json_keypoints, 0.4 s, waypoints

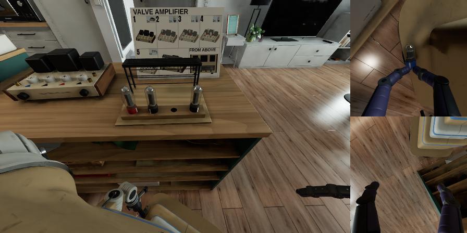R 317 -259 818, 0 0 -100, 0 100 0, 126, tips 0 -74 146, 0 74 147. L 98 254 267, -15 -16 -98, -19 -96 19, 4, tips 0 17 146, 0 -4 146. Base. Head 29 46. Camera 129 38 1121, 61 33 -72, 48 -88 0
{"right": {"points": [318.0, -258.7, 937.8, 317.3, -331.7, 817.8, 317.6, -185.6, 817.9], "thumb": [0.0, -74.4, 146.1], "index": [0.0, 73.6, 146.7]}, "left": {"points": [115.7, 272.9, 383.9, 95.9, 241.8, 269.1, 100.5, 265.2, 264.5], "thumb": [0.0, 16.7, 145.8], "index": [0.0, -4.1, 146.4]}, "base": [0.0, 0.0, 0.000], "head": [0.499, 0.801]}

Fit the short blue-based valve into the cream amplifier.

{"right": {"points": [318.2, -258.7, 937.7, 317.5, -331.6, 817.7, 317.8, -185.5, 817.8]}, "left": {"points": [115.2, 272.4, 383.1, 93.8, 224.5, 271.3, 104.5, 280.5, 260.4], "thumb": [0.0, 30.2, 145.8], "index": [0.0, -29.1, 146.4]}, "base": [0.1, -0.2, 0.000]}
